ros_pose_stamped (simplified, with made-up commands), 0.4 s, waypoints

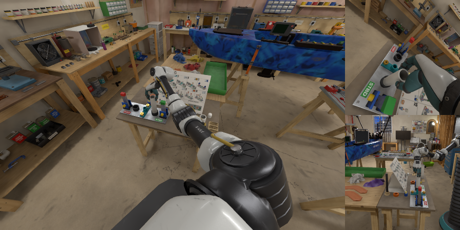R 629 -375 1029, 0 2 -100, 86 51 1, 32, tips 15 22 124, 24 69 126, 6 69 125, -10 43 56, -22 42 51. Base. Head -41 47. Camera 53 -58 1546, 51 -45 -73, -66 -75 0
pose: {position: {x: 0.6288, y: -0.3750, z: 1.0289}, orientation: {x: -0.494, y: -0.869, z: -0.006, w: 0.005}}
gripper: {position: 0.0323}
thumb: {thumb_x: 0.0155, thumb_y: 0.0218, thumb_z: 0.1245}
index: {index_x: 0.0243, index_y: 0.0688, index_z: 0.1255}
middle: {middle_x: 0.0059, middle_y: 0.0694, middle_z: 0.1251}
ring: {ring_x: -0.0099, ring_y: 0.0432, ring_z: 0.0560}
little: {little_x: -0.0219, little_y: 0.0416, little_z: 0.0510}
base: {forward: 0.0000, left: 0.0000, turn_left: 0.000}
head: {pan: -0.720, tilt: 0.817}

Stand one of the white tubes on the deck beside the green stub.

pose: {position: {x: 0.6287, y: -0.3749, z: 1.0282}, orientation: {x: -0.494, y: -0.869, z: -0.006, w: 0.005}}
gripper: {position: 0.0367}
thumb: {thumb_x: 0.0154, thumb_y: 0.0182, thumb_z: 0.1245}
index: {index_x: 0.0242, index_y: 0.0720, index_z: 0.1256}
middle: {middle_x: 0.0059, middle_y: 0.0726, middle_z: 0.1252}
ring: {ring_x: -0.0101, ring_y: 0.0431, ring_z: 0.0558}
little: {little_x: -0.0213, little_y: 0.0412, little_z: 0.0513}
head: {pan: -0.717, tilt: 0.818}
